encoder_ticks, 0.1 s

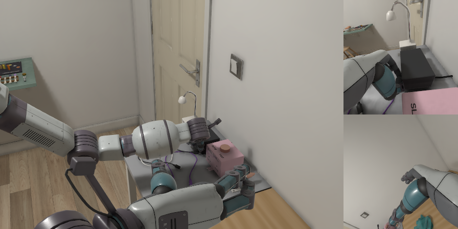R joints 33 68 3 121 -95 44 -101, 627 -307 613, 30 92 -26, 95 -31 2, 119, tips 21 -14 152, 30 130 154, 6 130 155. L joints 46 16 -3 63 -27 -95 117, 779 539 30, 31 18 -93, 49 -87 -1, 0, tips 24 -50 131, 28 -65 135, 9 -54 85. Torso joints 551. Base. Camera 540 -753 994, 8 85 -51, 99 -10 -1
2422,2821,2084,3429,969,2549,901,119,21,-14,152,30,130,154,6,130,155,2566,2231,2012,2761,1737,969,3376,0,24,-50,131,28,-65,135,9,-54,85,551,0,0,2048

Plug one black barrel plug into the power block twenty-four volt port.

2425,2820,2079,3427,968,2549,900,119,21,-14,152,30,130,154,6,130,155,2563,2237,2009,2765,1745,986,3356,0,28,-72,118,34,-42,118,9,-54,82,551,0,0,2048
